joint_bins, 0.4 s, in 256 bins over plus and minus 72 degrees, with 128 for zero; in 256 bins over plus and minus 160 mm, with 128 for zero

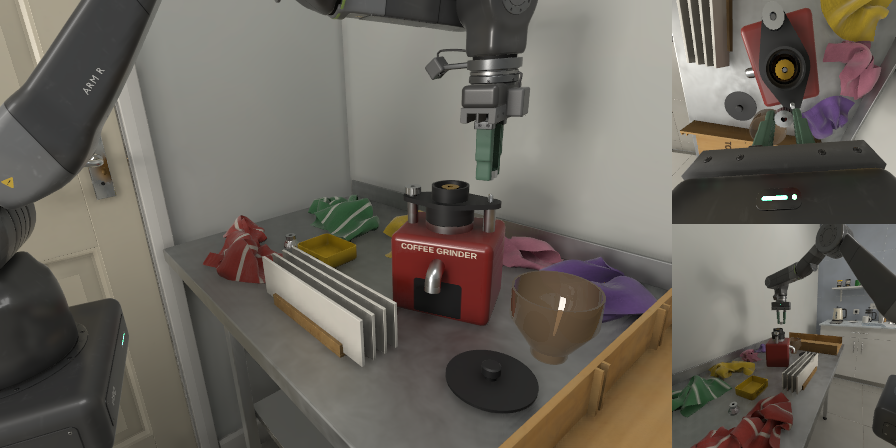R joints 1 52 45 0 82 -123, 721 -77 242, 0 0 -100, 85 53 0, 25. Torso joints 460. Base. Camera 306 -564 396, 31 88 -35, 93 -36 -7

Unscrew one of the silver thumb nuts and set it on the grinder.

129 124 136 128 124 204 36 128 128 128 128
